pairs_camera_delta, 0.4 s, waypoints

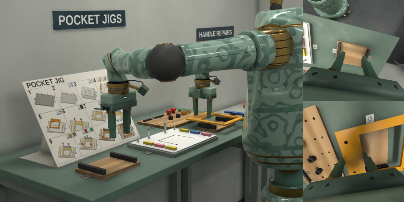R 217 57 1973, 2 98 19, 77 11 -62, 55. L -96 93 1399, 2 98 19, -63 16 -76, 50. Base. Camera 479, -2 -98 -19

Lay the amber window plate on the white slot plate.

R: position x=-37 y=-29 z=-50 rotation rx=+0.0 ry=+0.0 rz=-0.1 grip=-10 | L: position x=+0 y=+0 z=+0
